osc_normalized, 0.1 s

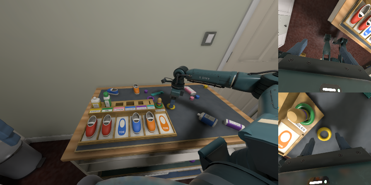R 429 -427 53, 1 0 -100, 65 -76 0, 69. L 329 237 252, 0 0 -100, 0 -100 0, 110. Base. Camera 108 -37 461, 73 -35 -58, -43 -90 0

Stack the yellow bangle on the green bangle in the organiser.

[0.001, 0.001, -0.039, 0.000, 0.000, 0.000, -0.25, 0.000, 0.000, 0.000, 0.000, 0.000, 0.000, -1.00, 0.000, 0.000, 0.000]
